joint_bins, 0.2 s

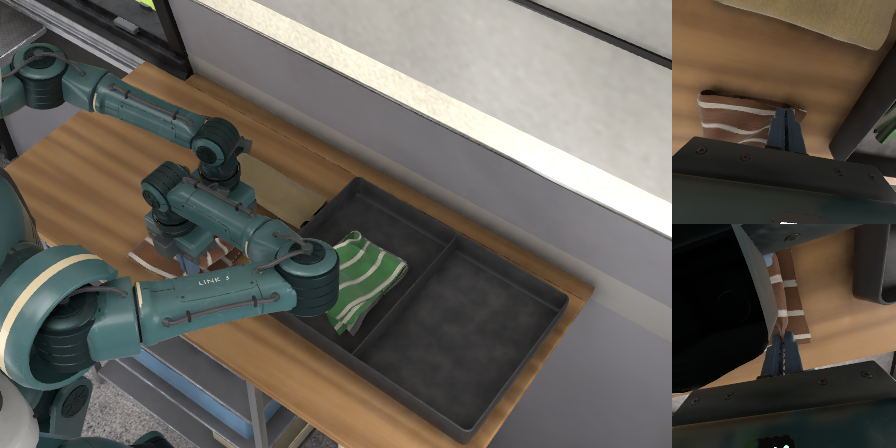R joints 84 38 -100 125 76 -84 89, 342 -115 38, 3 -3 -100, -1 -100 3, 4. L joints 86 -6 -100 69 93 -78 -105, 439 -113 38, -5 -4 -100, 0 -100 4, 2. Torso joints 379. Base. Camera -246 -869 1290, 50 38 -78, 60 -80 0

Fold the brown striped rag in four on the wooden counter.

126 132 126 129 124 130 126 6 125 123 127 122 126 129 127 0 128 128 128 128
